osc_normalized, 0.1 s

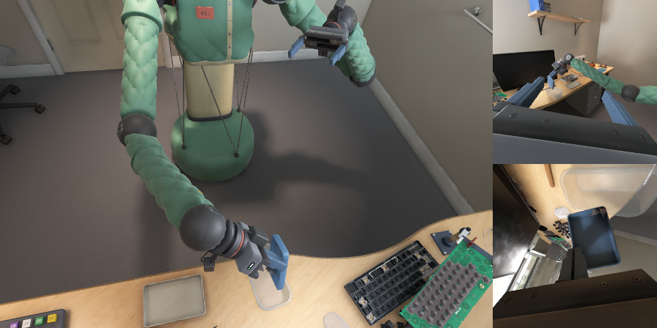R 1070 -2 179, 30 76 -58, -87 -4 -50, 2. L 598 192 369, 70 -71 -7, -70 -67 -23, 110. Camera 1239 -168 822, -56 19 -81, 21 97 8

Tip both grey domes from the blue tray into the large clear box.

[-0.004, -0.040, -0.011, 0.112, -0.008, -0.050, 1.00, 0.000, 0.000, 0.000, 0.000, 0.000, 0.000, -1.00]
